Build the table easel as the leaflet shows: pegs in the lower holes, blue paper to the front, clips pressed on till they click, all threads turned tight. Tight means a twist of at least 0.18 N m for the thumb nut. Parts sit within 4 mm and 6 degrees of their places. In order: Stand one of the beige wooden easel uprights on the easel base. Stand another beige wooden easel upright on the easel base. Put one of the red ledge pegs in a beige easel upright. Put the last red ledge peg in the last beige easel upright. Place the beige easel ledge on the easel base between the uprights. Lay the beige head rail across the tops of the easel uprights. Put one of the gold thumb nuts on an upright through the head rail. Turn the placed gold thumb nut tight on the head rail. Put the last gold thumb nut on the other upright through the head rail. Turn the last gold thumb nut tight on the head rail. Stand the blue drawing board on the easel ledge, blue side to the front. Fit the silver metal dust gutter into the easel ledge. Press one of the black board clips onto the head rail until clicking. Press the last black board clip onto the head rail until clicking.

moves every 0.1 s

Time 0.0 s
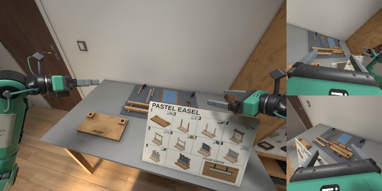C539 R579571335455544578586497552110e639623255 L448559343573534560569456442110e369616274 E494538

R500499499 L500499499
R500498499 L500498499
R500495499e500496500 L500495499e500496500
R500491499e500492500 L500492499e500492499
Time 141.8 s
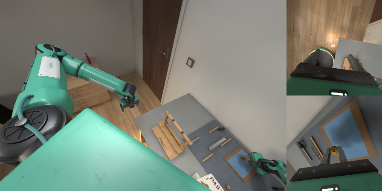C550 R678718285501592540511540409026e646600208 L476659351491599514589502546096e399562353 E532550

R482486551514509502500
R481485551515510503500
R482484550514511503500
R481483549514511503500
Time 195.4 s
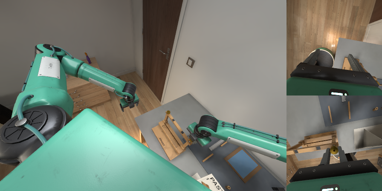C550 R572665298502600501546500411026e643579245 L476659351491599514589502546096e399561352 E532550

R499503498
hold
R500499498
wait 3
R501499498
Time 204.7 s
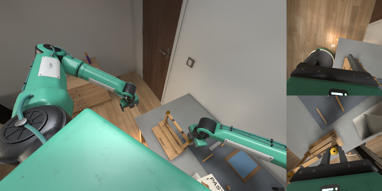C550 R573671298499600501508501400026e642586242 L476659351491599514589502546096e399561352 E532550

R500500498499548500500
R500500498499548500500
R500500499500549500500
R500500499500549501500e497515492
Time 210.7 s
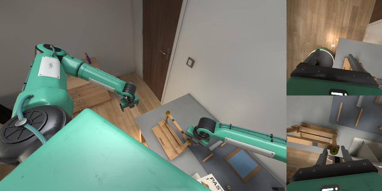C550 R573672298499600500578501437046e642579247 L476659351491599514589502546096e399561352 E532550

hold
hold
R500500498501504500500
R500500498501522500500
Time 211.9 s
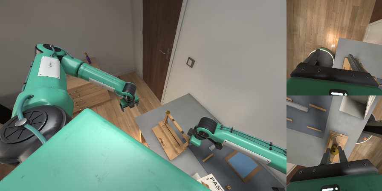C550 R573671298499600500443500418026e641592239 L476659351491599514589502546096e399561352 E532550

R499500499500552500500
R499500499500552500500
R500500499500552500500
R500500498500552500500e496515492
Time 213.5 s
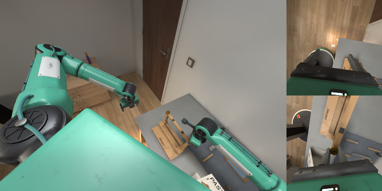C550 R573672298499600501560500580026e628622223 L476659351491599514589502546096e399561352 E532550

hold
hold
hold
R500501498500499500530
hold
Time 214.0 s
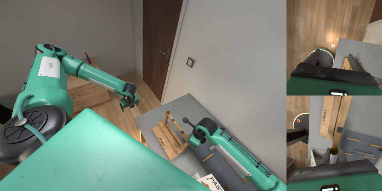C550 R573672298499600501564500577032e627623222 L476659351491599514589502546096e399561353 E532550

R500500498
hold
R500499499500488500500
R500499499500468500500e510486508
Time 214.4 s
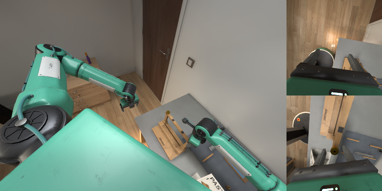C550 R573672298499600501558500582056e628623223 L476659351491599514589502546096e399561353 E532550

R500498499500453500500
R500498499500448500500
R500498499500448501500e512480510
R501498499500448501500
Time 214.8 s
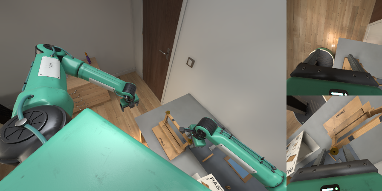C550 R572672298499600500488499599056e633614227 L476659351491599514589502546096e399561353 E532550

R501498498500447500500
R500499498500447500500e509481511
R500499499500448500500
R500499499500448500500
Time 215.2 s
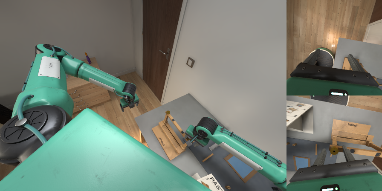C550 R573671298499600500421499561056e637606231 L476659351491599514589502546096e399561353 E532550

R500499499500448500500
R500499499500448500500e506482511
R500499499500448500500
R500499499500448500500
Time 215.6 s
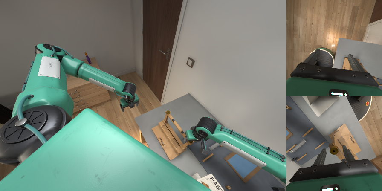C550 R573671298499600500401499488056e639599235 L476659351491599514589502546096e399561353 E532550

R500499499500448500500e504483510
R500499499500447500500
R501499499500447500500
R501499499500448500500e502483510
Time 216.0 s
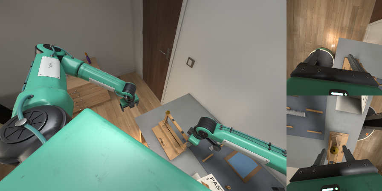C550 R572671298499600500439500421056e641592239 L476659351491599514589502546096e399561352 E532550

R500499499500448500500
R500500499500448500500
R500500499500448500500
R500499499500448500500e501481511
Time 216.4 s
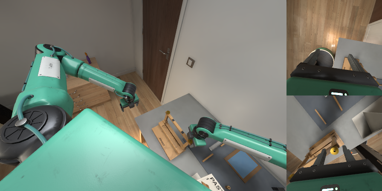C550 R572672298499600500512500401056e641586243 L476659351491599514589502546096e399561352 E532550

R500500499500447500500
R500500499500447500500
R501500498500460500500
R501499498500481500500
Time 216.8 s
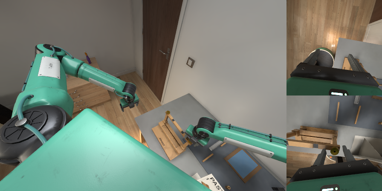C550 R572672298499600500571501430056e641579247 L476659351491599514589502546096e399561352 E532550

R500499498500495500500
hold
hold
R500499499501500500466
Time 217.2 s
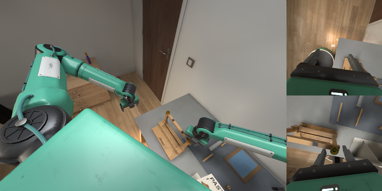C550 R572672298499600500578501437056e641579247 L476659351491599514589502546096e399561352 E532550

hold
hold
hold
hold
hold
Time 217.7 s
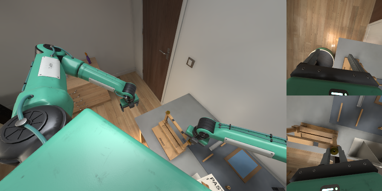C550 R572672298499600501578501437026e641579247 L476659351491599514589502546096e399561352 E532550

R500500499500512500500
R500500499500533500500
R501500498500548500500e500513493
R500500498500552500500
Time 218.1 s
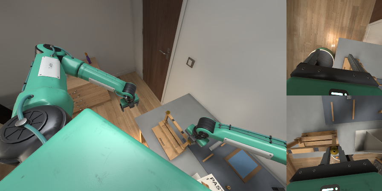C550 R572672298500600501545501411026e642582245 L476659351491599514589502546096e399561352 E532550

R500500498500552500500
R500500498500552500500
R500500498500553501500
R500500498500553501500e498515492
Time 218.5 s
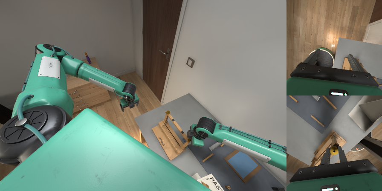C550 R573672298500600500479500402026e641590240 L476659351491599514589502546096e399561352 E532550

R500500498500553500500
R499500498500552500500
R499500498500552500500
R500500498500553500500
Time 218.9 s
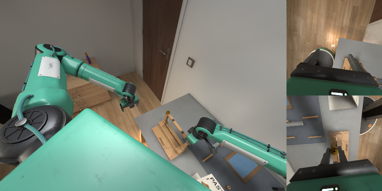C550 R572672298500600500416500446026e640597237 L476659351491599514589502546096e399561352 E532550

R500500499500553500500e496515492
R500500499500552500500
R500500499500552500500
R499501498501553500500
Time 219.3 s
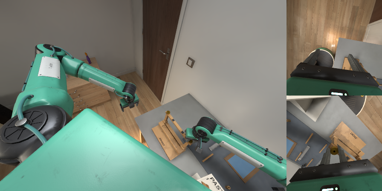C550 R573672298499600499405500531026e638604233 L476659351491599514589502546096e399561353 E532550

R499501498501553500500e493516492
R500501498500552500500
R500501498500552500500
R499501498500552500500
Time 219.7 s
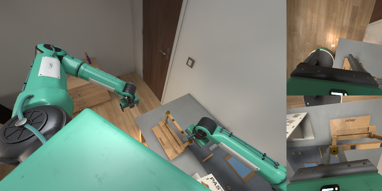C550 R573672298499600500455500589025e635612228 L476659351491599514589502546096e399562353 E532550

R499501498500552500500e490518493
R499501498500553500500
R500501498500553500500
R499501498500552500500e487518492
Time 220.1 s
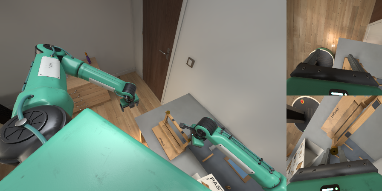C550 R573672298499600500532500595025e630620224 L476659351491599514589502546096e399561352 E532550

R499501498500540500500
R499501498499520500500
hold
hold
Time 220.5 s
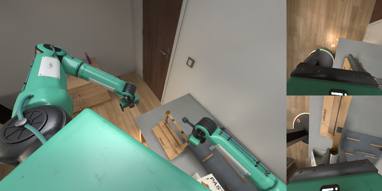C550 R573672298499600500564500577025e627623223 L476659351491599514589502546096e399561353 E532550

R500501498500499501530
hold
hold
hold
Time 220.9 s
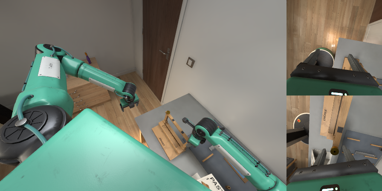C550 R573672298499600500564501577055e627623223 L476659351491599514589502546096e399561353 E532550

R500499499500496500500
R500498499500478500500
R500498499500459500500
R500498499500450500500e513480511
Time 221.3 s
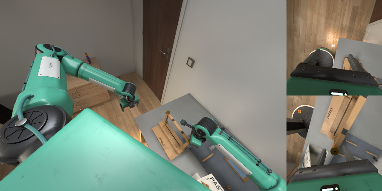C550 R572672298499600500537501593055e629620224 L476659351491599514589502546096e399561353 E532550

R501499499500448500500
R501498499500448500500
R500498499500448501500e511480510
R500499499500448501500
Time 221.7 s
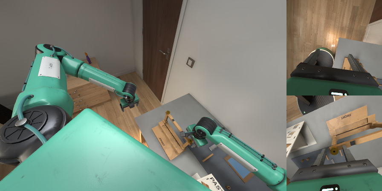C550 R572672298499600500460500592055e634612229 L476659351491599514589502546096e399562353 E532550

R501499499500447500500
R501499498500447500500e508482511
R500499499500448500500
R500499499500448500500
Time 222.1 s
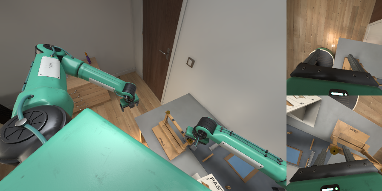C550 R573671298500600500407500537055e638604233 L476659351491599514589502546096e399561353 E532550

R500499499500448500500
R501499499500448500500e505481510
R501499499500448500500
R500499499500448500500
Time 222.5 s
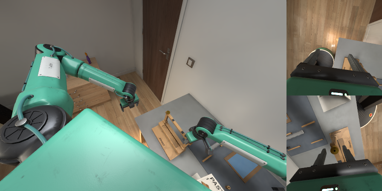C550 R573672298500600500408500461055e640597236 L476659351491599514589502546096e399561353 E532550

R500499498499447500500
R500499499500447500500e503482511
R500499499500448500500
R501499499500448500500
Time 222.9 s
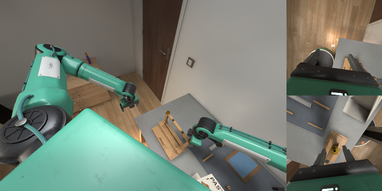C550 R572671298500600500463500407055e641589241 L476659351491599514589502546096e399561352 E532550

R501500499500448500500
R500500499500448500500e500483511
R500500499500448500500
R501499499500447500500
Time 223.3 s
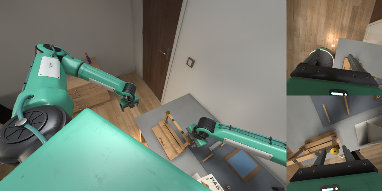C550 R573672298499600501540501408055e642583245 L476659351491599514589502546096e399561353 E532550

R500500499500451500500
R500499499500470500500
R500499498500489500500
hold
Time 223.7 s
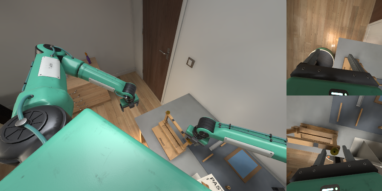C550 R573672298499600500577501436055e641579247 L476659351491599514589502546096e399561352 E532550

hold
R501500499500500500467
hold
hold
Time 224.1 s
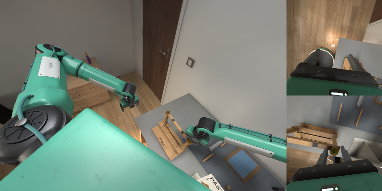C550 R573672298499600500577501437032e641579247 L476659351491599514589502546096e399561352 E532550

hold
R500499499500504500500
R500499498501522500500e500504498
R500499498501542500497
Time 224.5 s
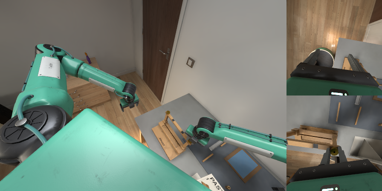C550 R573672298499600500568501426025e641580246 L476659351491599514589502546096e399561352 E532550

R500499498500551500500
R500499498500552500500
R499499498500552501500
R499499499500552501500e498514493
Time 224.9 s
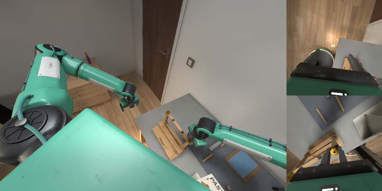C550 R573672298499600501498501400025e641587242 L476659351491599514589502546096e399561352 E532550

R499500499500552500500
R500500498500553500500
R500500498500553500500
R500500498500552501500
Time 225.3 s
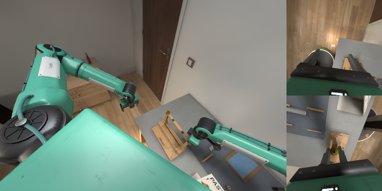C550 R573672298500600500427500431025e641594238 L476659351491599514589502546096e399561352 E532550

R500500498500552501500e497514493
R500500498500552501500
R499500499500553500500
R499500498500553500500
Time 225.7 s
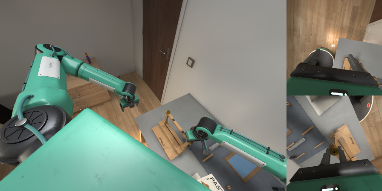C550 R573672298499600500400499503025e639601234 L476659351491599514589502546096e399561352 E532550

R499500498500552501500
R500500498500552501500e494515492
R500500499500552500500
R500500499500552500500
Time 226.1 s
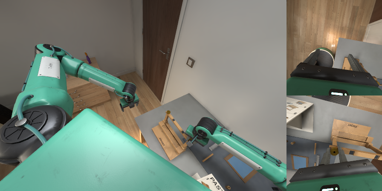C550 R573672298499600500431499572025e636608230 L476659351491599514589502546096e399561353 E532550

R500500498500553500500
R500500498500553500500e491516492
R499500498500552500500
R500500498500552500500
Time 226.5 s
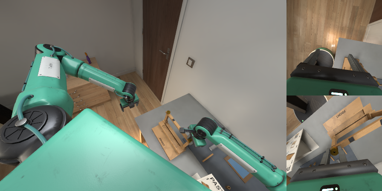C550 R573672298499600501503499600025e632616226 L476659351491599514589502546096e399561352 E532550

R500500498500552500500
R500500498499549500500e488517493
R500500498499531501500
R500500498500511501500
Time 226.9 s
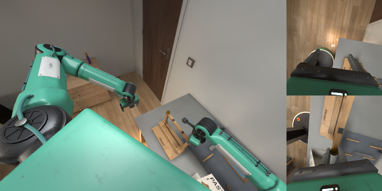C550 R573672298499600501561500579025e628623223 L476659351491599514589502546096e399561352 E532550

hold
hold
R500500498500500500530
hold
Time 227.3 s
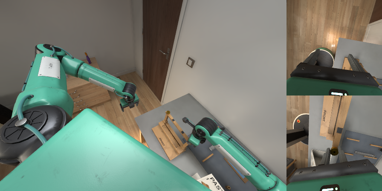C550 R573672298499600501564500577035e627623222 L476659351491599514589502546096e399561352 E532550

hold
hold
R500499499500496500500
R500499499500478500500
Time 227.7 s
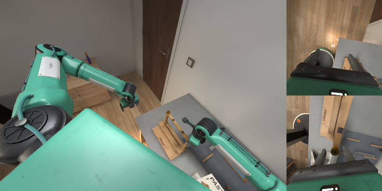C550 R573672298499600501562500578055e627623223 L476659351491599514589502546096e399561353 E532550

R501499499500458500500e512483509
R501498498500449500500
R500498499500448500500
R500498499500448500500e511480511
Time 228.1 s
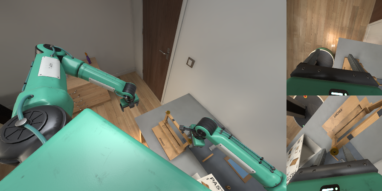C550 R573672298499600500498500600055e632616226 L476659351491599514589502546096e399561353 E532550

R501498498500448500500
R501498498500448500500
R500499499500448500500e508482511
R500499499500448500500
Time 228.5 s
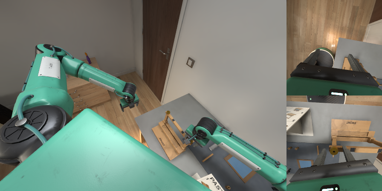C550 R573672298499600500428499570055e636608231 L476659351491599514589502546096e399562353 E532550

R500499499500448500500
R500499498500447500500
R500499499500447500500e506481511
R500499499500448500500
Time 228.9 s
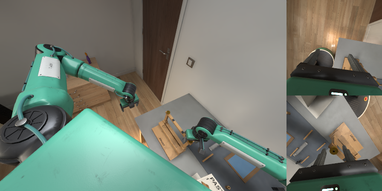C550 R573672298499600500400499498055e639600234 L476659351491599514589502546096e399561353 E532550

R501499499500448500500
R500499499499448500500
R500499499500448500500e503482511
R500499499500448500500
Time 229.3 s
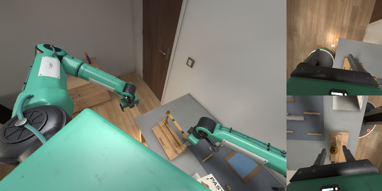C550 R573672298499600500430500428055e641593239 L476659351491599514589502546096e399562353 E532550

R501499498500448500500
R501499498500448500500
R501499499500447500500e501483511
R500500499500447500500
